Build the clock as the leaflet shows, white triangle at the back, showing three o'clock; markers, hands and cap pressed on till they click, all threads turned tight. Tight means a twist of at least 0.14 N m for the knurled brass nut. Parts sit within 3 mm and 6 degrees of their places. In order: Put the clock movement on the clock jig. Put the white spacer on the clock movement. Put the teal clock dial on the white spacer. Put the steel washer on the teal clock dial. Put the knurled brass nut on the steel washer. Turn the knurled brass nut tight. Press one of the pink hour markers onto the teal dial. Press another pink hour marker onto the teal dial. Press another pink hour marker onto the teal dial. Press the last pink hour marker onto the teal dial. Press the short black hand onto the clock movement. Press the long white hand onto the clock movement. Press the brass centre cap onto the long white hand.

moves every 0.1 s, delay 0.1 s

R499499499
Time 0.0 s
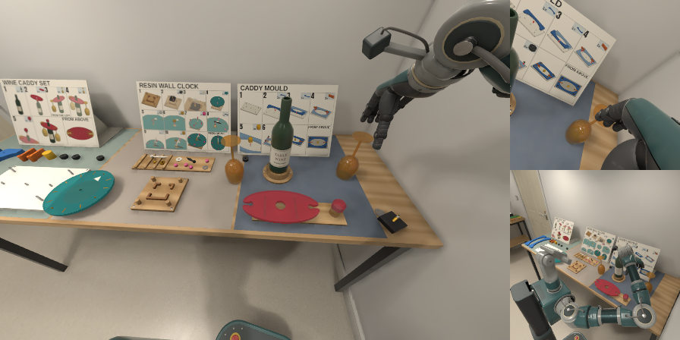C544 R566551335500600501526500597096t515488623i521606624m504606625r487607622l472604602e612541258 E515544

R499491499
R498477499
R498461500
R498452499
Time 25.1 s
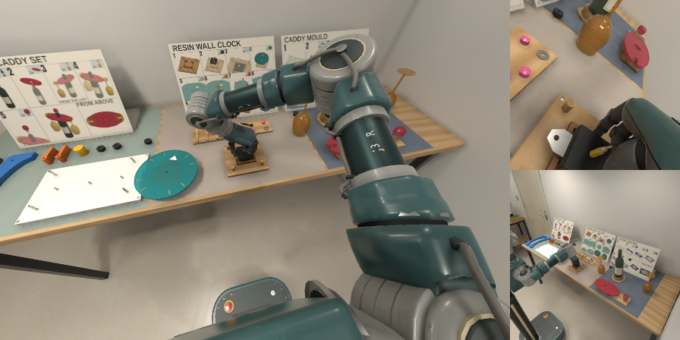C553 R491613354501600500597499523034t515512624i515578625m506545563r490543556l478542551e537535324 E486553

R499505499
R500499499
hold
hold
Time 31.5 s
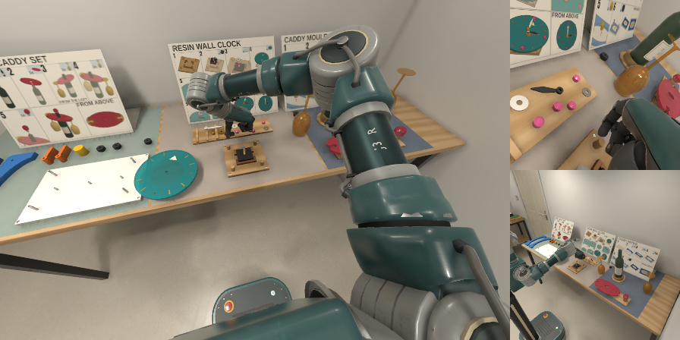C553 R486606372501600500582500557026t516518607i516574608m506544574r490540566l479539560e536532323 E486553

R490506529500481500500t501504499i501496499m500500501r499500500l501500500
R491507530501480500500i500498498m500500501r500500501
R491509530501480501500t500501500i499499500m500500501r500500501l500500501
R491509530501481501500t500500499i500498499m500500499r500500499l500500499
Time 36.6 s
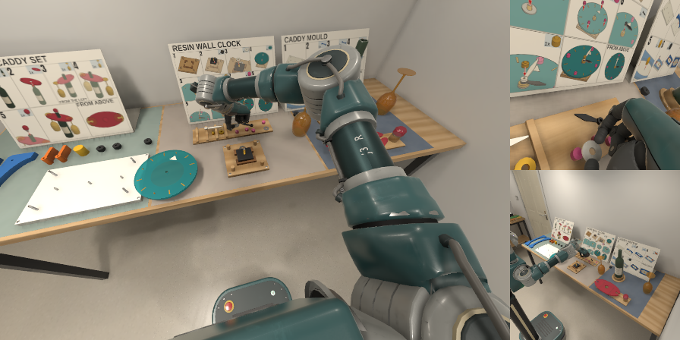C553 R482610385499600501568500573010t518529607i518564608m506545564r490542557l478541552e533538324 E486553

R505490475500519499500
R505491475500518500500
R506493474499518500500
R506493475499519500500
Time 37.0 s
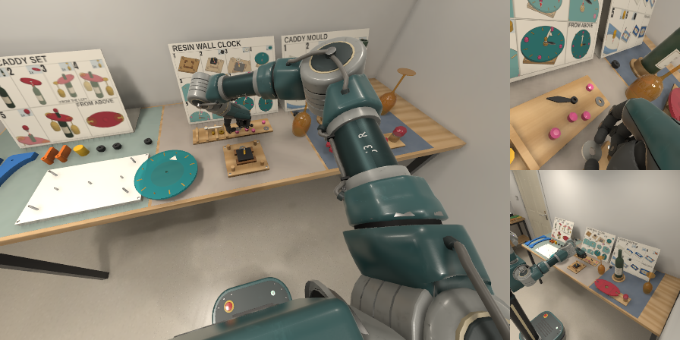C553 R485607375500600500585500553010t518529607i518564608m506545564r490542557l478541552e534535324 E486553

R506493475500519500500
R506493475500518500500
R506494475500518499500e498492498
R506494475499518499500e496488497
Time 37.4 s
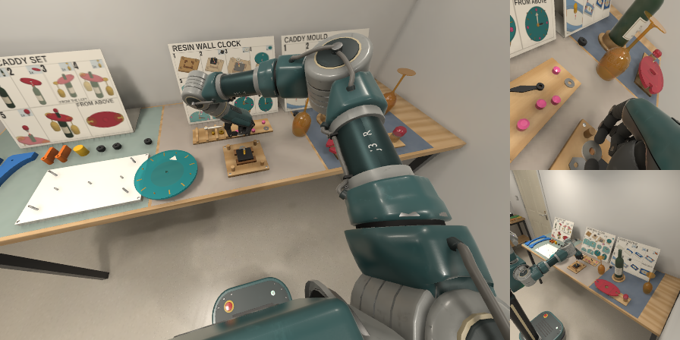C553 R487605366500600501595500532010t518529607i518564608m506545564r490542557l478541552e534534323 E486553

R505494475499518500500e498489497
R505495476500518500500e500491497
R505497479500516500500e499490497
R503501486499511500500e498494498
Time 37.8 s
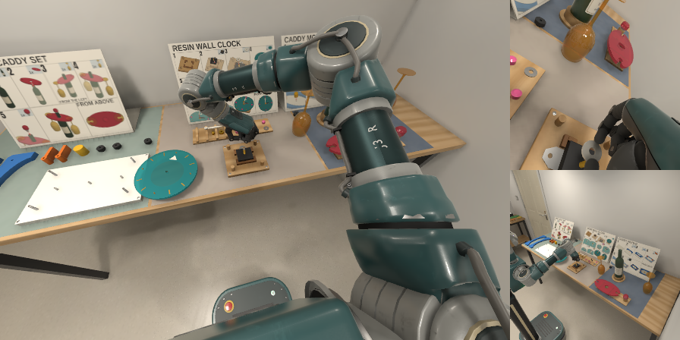C553 R490603355500600501600500504010t518529607i518564608m506545564r490542557l478541552e534528322 E486553

R501506493
R500506497
R500502498500500500500
hold
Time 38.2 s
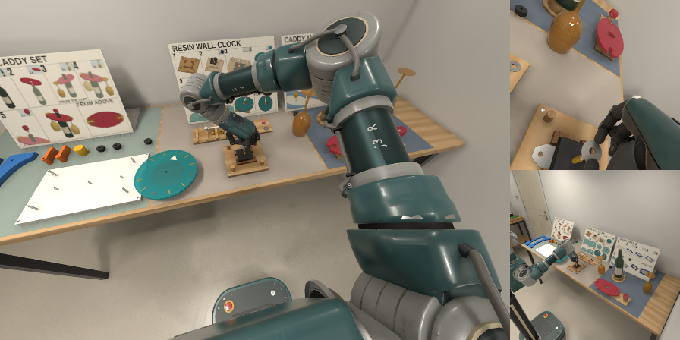C553 R490604354500600500600500500010t518529607i518564608m506545564r490542557l478541552e534528322 E486553

R499499499
R499500499
R498502498503500499500
R498504497505500499500
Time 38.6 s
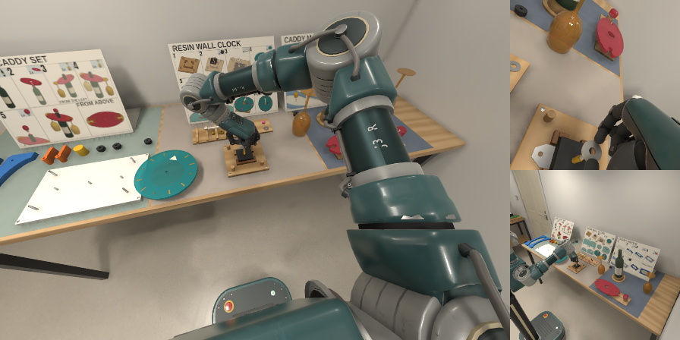C553 R490605354500600500600500499010t518529607i518564608m506545564r490542557l478541552e534528322 E486553

R498505497504500499500
R499505498502500499500
R499506499
R500506499
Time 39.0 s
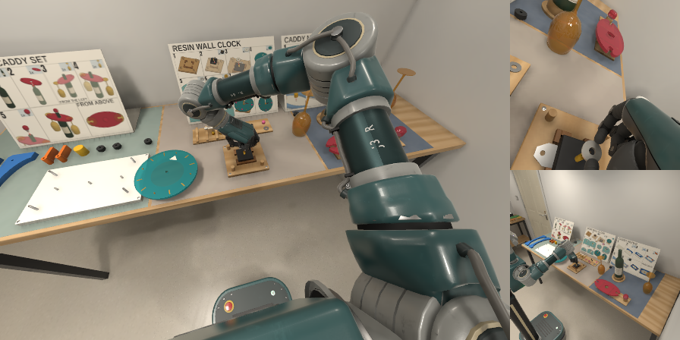C553 R490607353502600505600498499010t518529607i518564608m506545564r490542557l478541552e533529322 E486553

R500506499
R500506499
R499505499
R499505499
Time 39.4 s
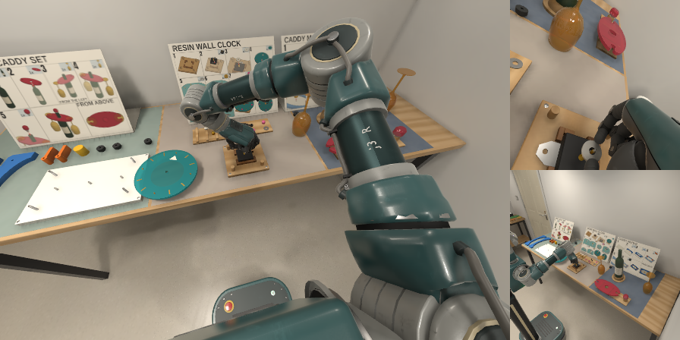C553 R490610353502600505600498499010t517529607i518564608m506545564r490542557l478541552e532530322 E486553

R499505498
R500506498
R500506499
R500506499
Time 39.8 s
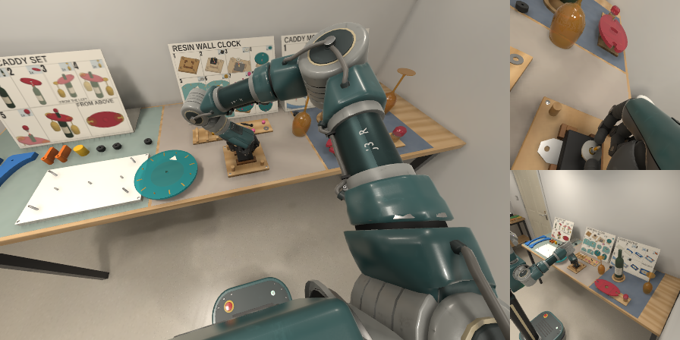C553 R490612353502600505600498499010t517529607i518564608m506545564r490542557l478541552e532532323 E486553

R499505499
R499505499
R499505499
R500505499
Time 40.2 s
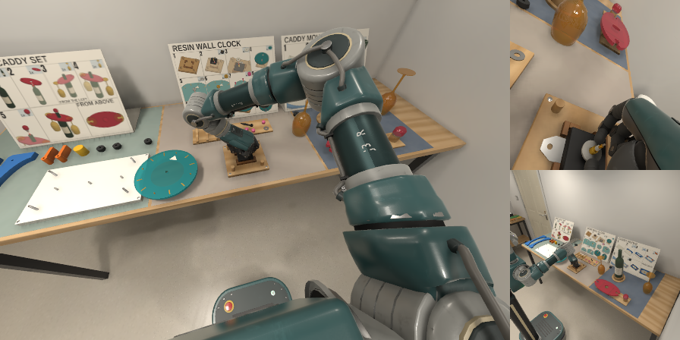C553 R490614353502600505600498499010t517529607i518564608m506545564r490542557l478541552e532533323 E486553

R500505499
R500504499
hold
hold
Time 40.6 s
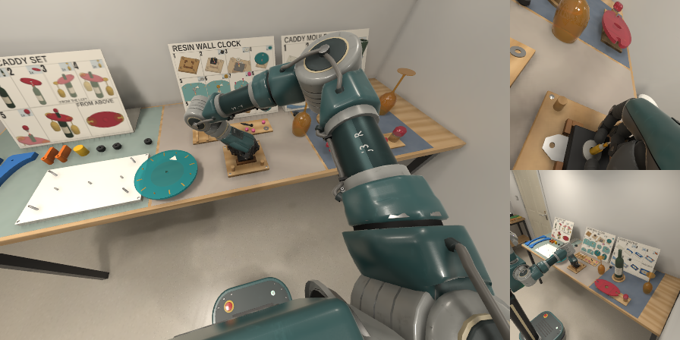C553 R490616353502600505600498499010t517529607i518564608m506545564r490542557l478541552e532534323 E486553

hold
hold
R499500498
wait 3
R499500499t500501499i500498499
Rt500499500i500501500
hold
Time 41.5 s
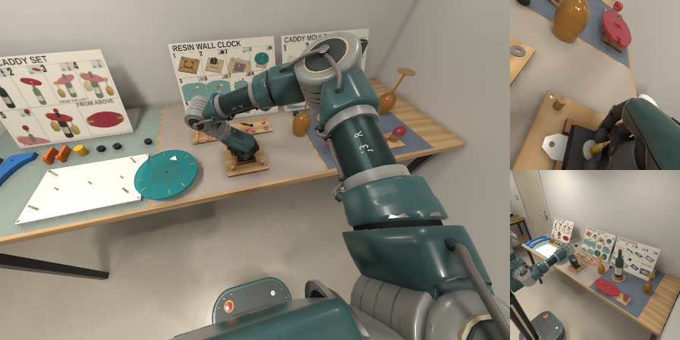C553 R490616353502600505600498499010t517529607i518564608m506545564r490542557l478541552e531534323 E486553

Rt500498500i500502500
Rt500497500i500503500
Rt499494500i499506500m500499505r500500502l500499503
Rm500499507r501497504
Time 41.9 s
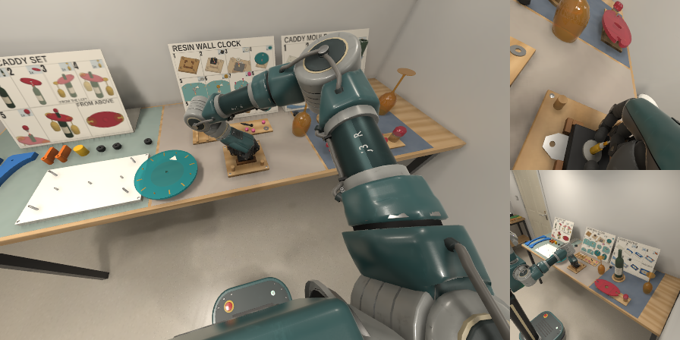C553 R490617353502600505600498499014t517527606i518566608m506545565r490542557l478541552e531534323 E486553

Rm500499507r500499506l500500504
Rt500499500m500500505r500500504l501499504
Rr500501503
Rm500500502r500500502l501499503
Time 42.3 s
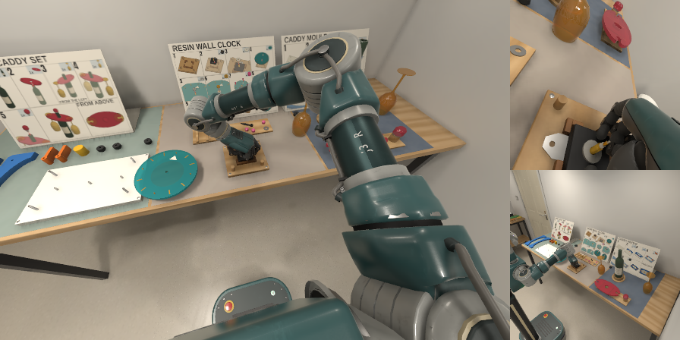C553 R490617353502600505600498499019t517522606i517571608m506543573r490541563l478540557e531534323 E486553

Rr500500502
R499499499r500500502
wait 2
R500498499
R500492499
R500485499
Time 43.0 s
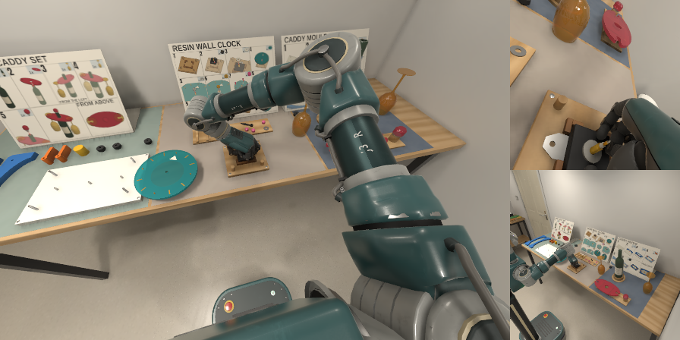C553 R490616353502600505600498499019t517522606i517571608m506543574r490541566l479540559e531534323 E486553

R499481499
R499482499
R499489499
hold
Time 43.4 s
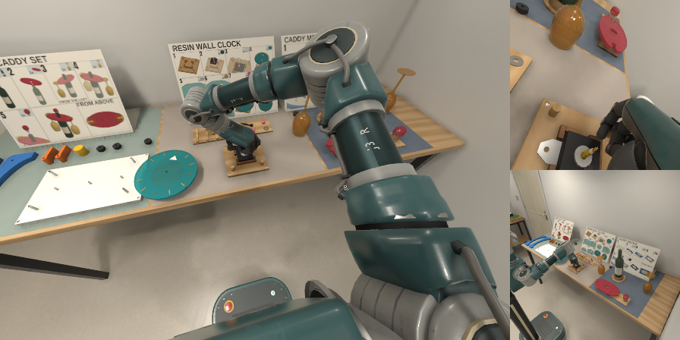C553 R490610353502600505600498499019t517522606i517571608m506543574r490541566l479540559e532531322 E486553

hold
hold
Rt500500501i499502502m500500501
Rt501495508i499508510m499501511r500500503l500499501
Rt502483517i501521517m498514535r499501526l501497513
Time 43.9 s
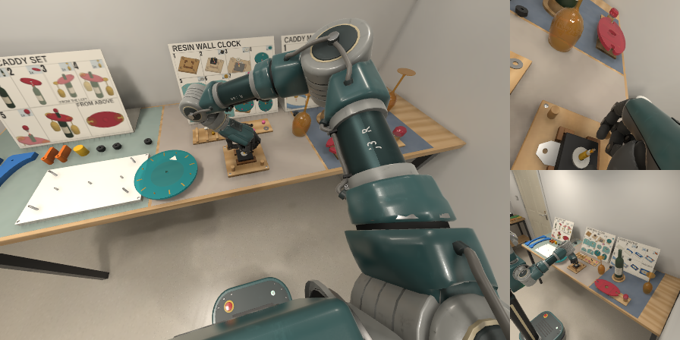C553 R490609353502600505600498499020t517522607i517572609m506543575r490541566l479540559e533530322 E486553

Rt499472516i502526514m498537547r497526551l499509538
Rt500472508i504522506m498558538r496558551l494541547
Rt498481500i504511500m500544517r499559530l491562530
Rt498491499i503507499m500526502r500543506l494552508
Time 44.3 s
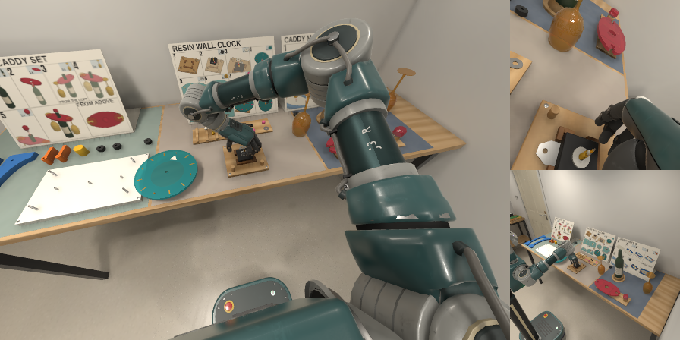C553 R490609353502600505600498499085t517493624i519601625m504587625r487577622l476560606e533530322 E486553

Rm500512499r501517498l498530494
Rm500508500r500508498l501511495
Rl500505497
Rl500503498
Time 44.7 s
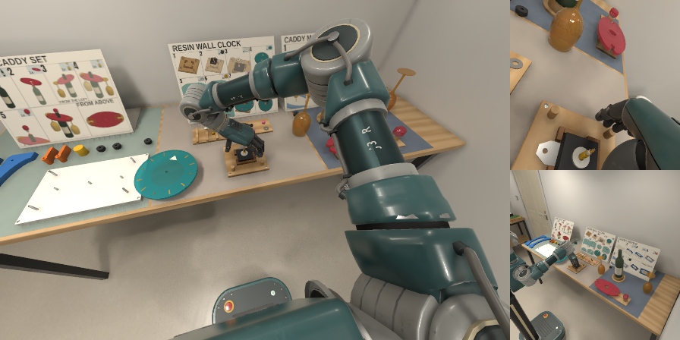C553 R490609353502600505600498499096t515488623i521606624m504606625r488606622l472601604e533530322 E486553

Rr500501500
hold
R500498498t500507501i500495501m500498500r500497500l500497502
R498489497501501501500t500512501i500489501m500492500r500491500l500492504
R496479495502501503500t500515501i500485501m500488500r500488500l500490505
R491481489503503508500t500513500i500488500m500488500r500488500l500490504
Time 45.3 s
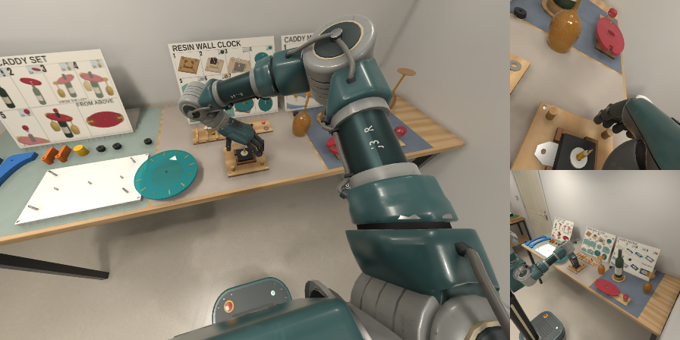C553 R489606353501600506600500498088t515497624i521597625m504602625r488601621l472597606e533529322 E486553

R487491484505506513500t500513500i500488500m500488500r500487500l500490502
R484498481505507516500t500514500i500488500m500488500r500487500l500488501
R483499481506507517500t500515500i500488500m500488500r500488500l500489500
R483499481506507518500t500513500i500488500m500488500r500488500l500490500
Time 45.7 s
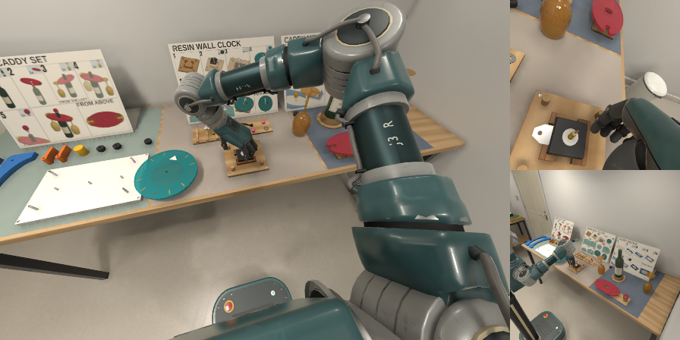C553 R483602347483598513598518491056t515513624i521582625m504586625r488585621l472582610e539526321 E486553

R483499480506507518500t500510500i500488500m500488500r500488500l500489500e517497498
R483500479506507517500t500508500i500488500m500488500r500488500l500490500
R482500479506507517500t500502500i500494500m500488500r500490500l500496500
R482501480505507518500t500503500i500496500m500495500r500495500l500497500
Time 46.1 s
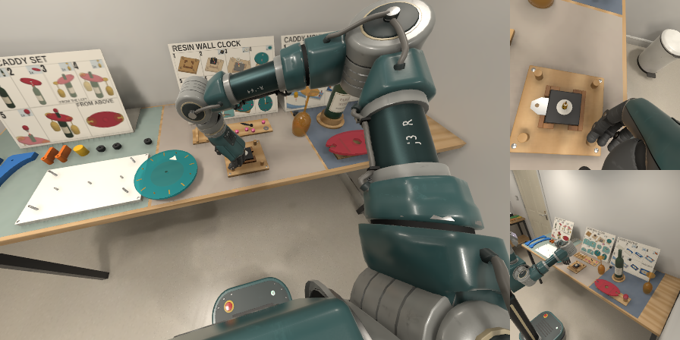C553 R475602339461589525589543484028t515525624i521567626m504571625r488570621l472569609e545524320 E486553

R483502481503506518500t500501500i500499500m500498500r500497500
R483504481503505518500t500504499i500496499
R482504480503504519500t500501500i500499500m500498500
R482504480503504519500t500502500i500499500m500499500
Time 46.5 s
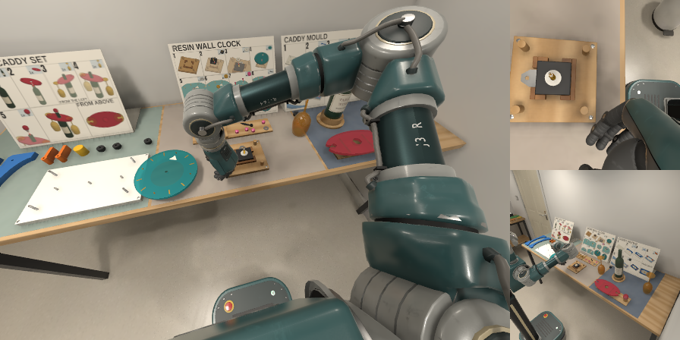C553 R467603332442574534573565480022t515528624i521564625m504567625r488566621l472567610e551526321 E486553

R483505480502505519500t500505499i500498499m500498499
R482506480502505519500t500501500i500501500m500499500
R482506481503504519500
R484508483503504516500e501515504
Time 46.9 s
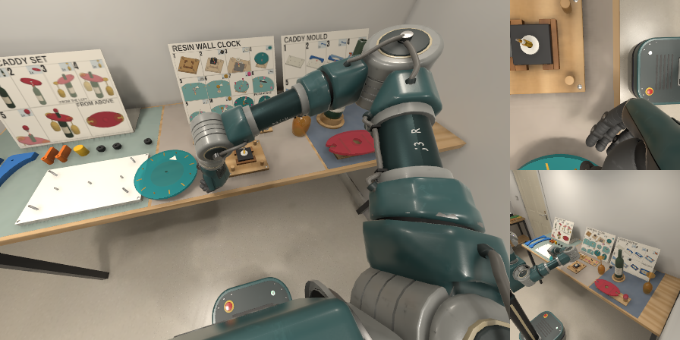C553 R459604325427555541551583478019t515531624i521563625m504565625r488566621l472567610e554531321 E486553

R488511486502503512500e499516504
R493513491501501507500e499514503
R497513496
R499508498
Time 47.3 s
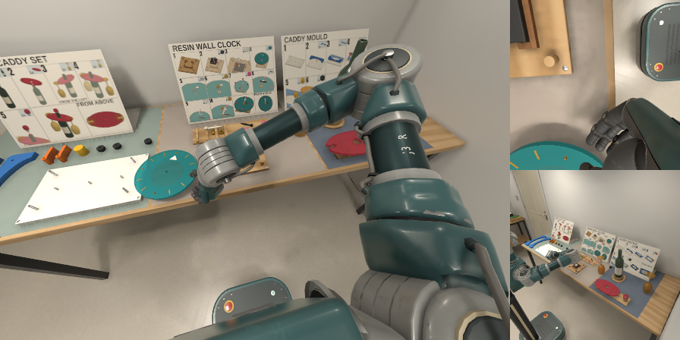C553 R455608320421542545537591479020t515529624i521565625m504565625r488566621l472567610e554538323 E486553

R500503499500500500500
hold
hold
R498505500
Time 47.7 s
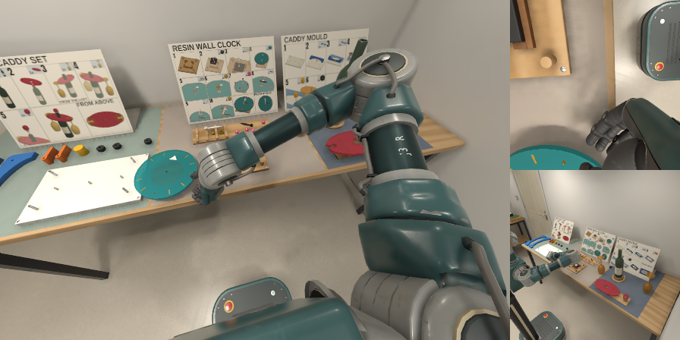C553 R455610320421542545537591479020t515529624i521565625m504565625r488566621l472567610e554539323 E486553

R495510501
R493510502
R491505504
R487501506
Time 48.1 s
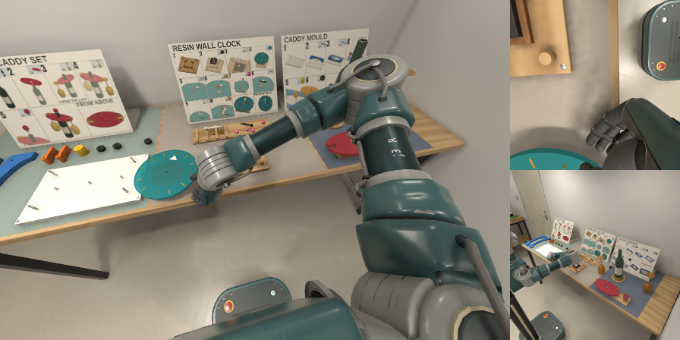C553 R453613321421542545537591479020t515529624i521565625m504565625r488566621l472567610e552541324 E486553

R483500508
R482500509
R483499508
R487499505e490499501
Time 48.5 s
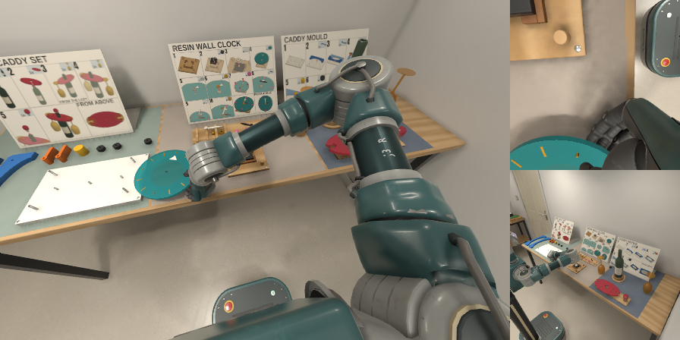C553 R447613325421542545537591479020t515529624i521565625m504565625r488566621l472567610e547542325 E486553

R491500503e491496500
Re497498500
R499499500
R500499499
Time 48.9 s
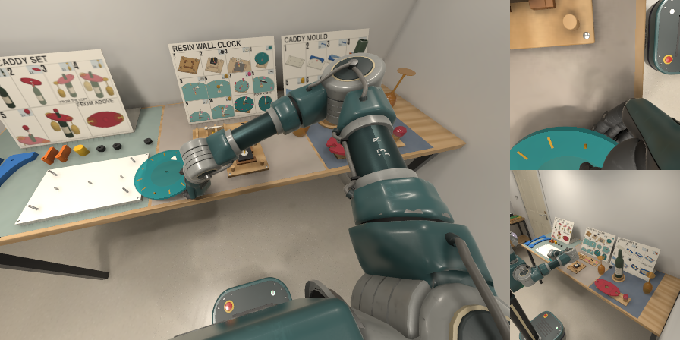C553 R444613327421542545537591479020t515529624i521565625m504565625r488566621l472567610e544541325 E486553

Rt500502500i500497500m500497500r500497500l500496500
Rt500504500i500495500m500495500r500495500l500499500
Ri500495500m500495500
Rt500504500i500495500m500495500r500495500
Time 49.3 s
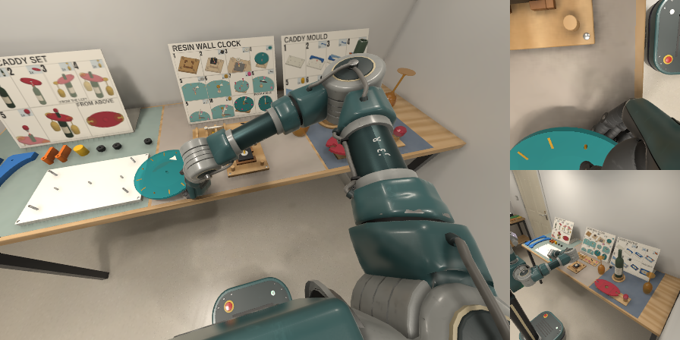C553 R444613327421542545537591479015t515532624i521561625m504562625r488562622l472566610e544541325 E486553

Rt500504500i500495500m500495500r500498500
Ri500498500m500494500r500501500
Rt500504500i500500499m500494499r500501500
Rt501506498i500495498m500497498r500499500l500498500
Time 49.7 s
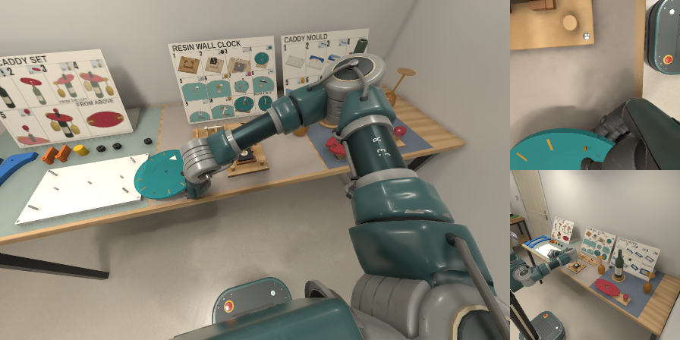C553 R444613327421542545537591479007t515536625i521558625m504557626r488561622l472567610e544541325 E486553

Rt503523490i499485494m500493496r500497499
Rt505537479i498477490m501489493r500494498l501497499
Rt506541475i498475488m501487493r501494498l501496499
Rt506539476m501486493
Rt505538477l500498500
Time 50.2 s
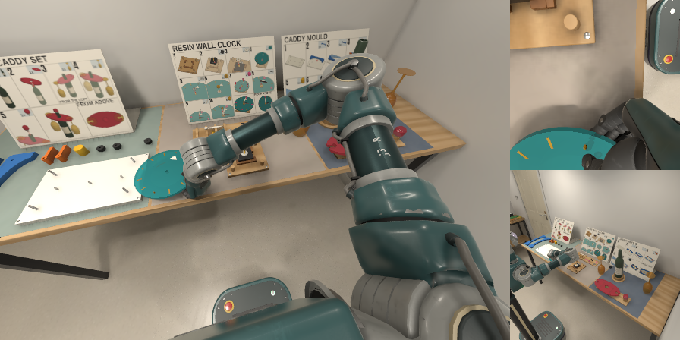C553 R444613327421542545536591479002t516539623i523556625m505556625r488558621l473563609e544541325 E486553

Rr500495498
hold
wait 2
R500498499503500506500
R500495499507500513500
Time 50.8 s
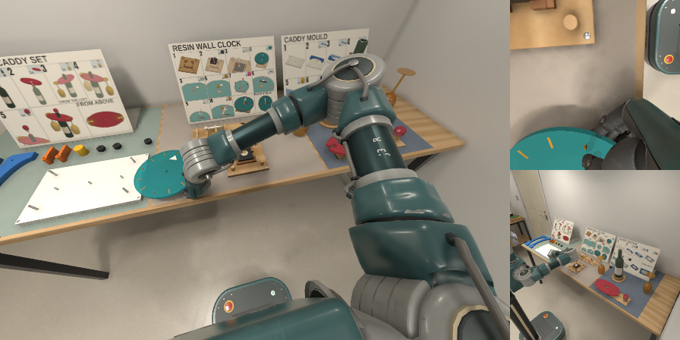C553 R444613327421541545536591480002t516539623i522556625m506556625r487558621l473563609e544542325 E486553

R501494498509500517500l500498500
R500493498510500517500
R500493498510500517500
R500490498509500516500t505539476m499488494l500498500
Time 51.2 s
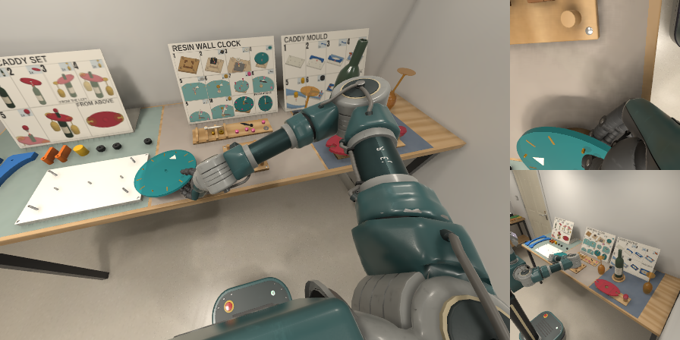C553 R444609327414513549511599494001t516538623i521554625m506555624r488556620l473561609e554554324 E486553

R500478499507500512500e515512496
R500462499504500508500i498479489r500499500l500498500e512487498
R501451500502500504500
R506449502t506541475m501490495l500498500e514463495
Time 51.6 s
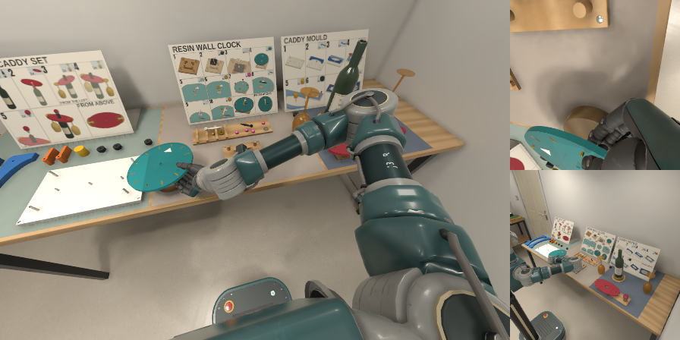C553 R444598327413499549499600500001t515538624i521554624m504554624r488555620l473559609e558555324 E486553

R521460511501496500500e534464487
R537476518500493499500e555473478
R548491523499491499500l500498500e562480470
R549497523500491499500e555482467
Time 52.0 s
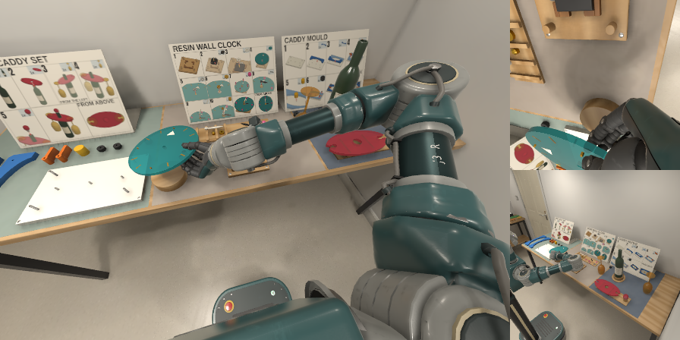C553 R455585332410501544500600500001t515538624i521554624m504555624r488556620l473557609e571541319 E486553

R545501522500492500500e543482468
R540501519500492500500r501498500l500498499e534478470
R537502518500493500500e526484474
R535502517500494500500e526504478
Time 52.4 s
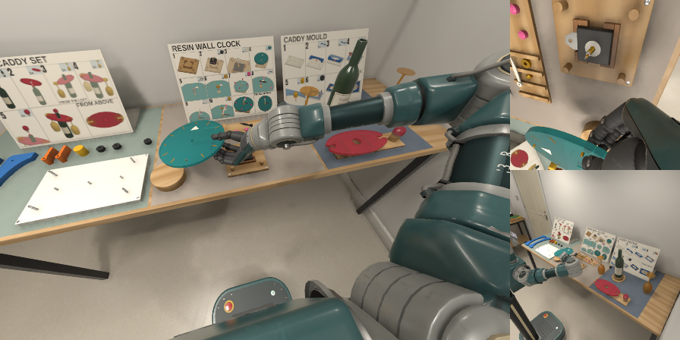C553 R473585340405501533501600499001t515538624i521554624m504555624r488555621l473555609e589532305 E486553

R533505516500495501500e530527480
R536507516500493501500e531540479
R542509518501492501500
R546509520501491502500
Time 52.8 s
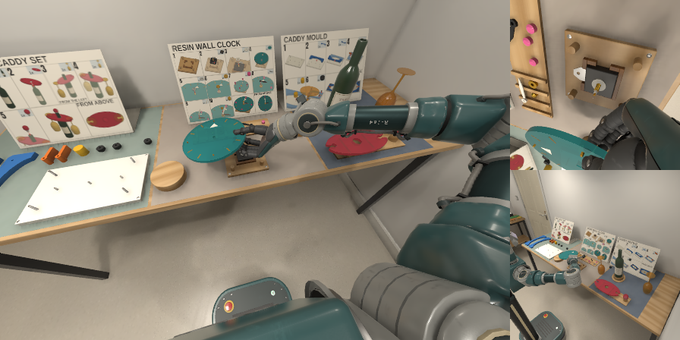C553 R491588349403501523501600499001t515538624i521554624m504555624r488555621l473554608e604543294 E486553

R546509520501491502500
R538511517500492502500t506541474i499480490m501491496r500497499
R523517510500495502500
R509519504
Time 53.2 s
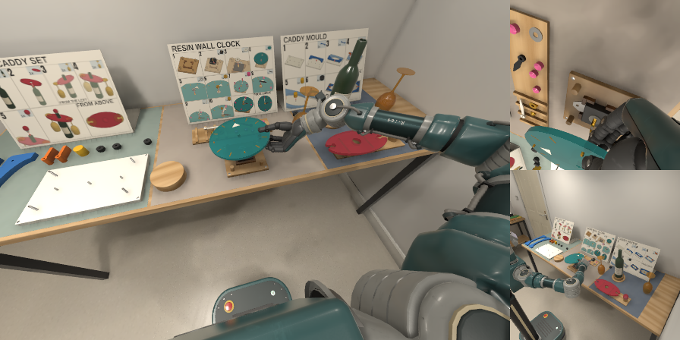C553 R507593356401499513499600499001t515538624i520554624m504555624r488555621l473554608e608551289 E486553

R501517500
R499510498
R499504498
hold
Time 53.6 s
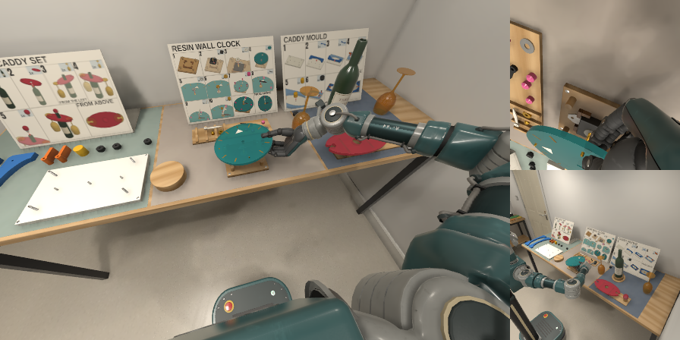C553 R507598356401498513498600500001t515538624i519554624m505555624r488555621l473554608e608553289 E486553

hold
hold
hold
hold
hold
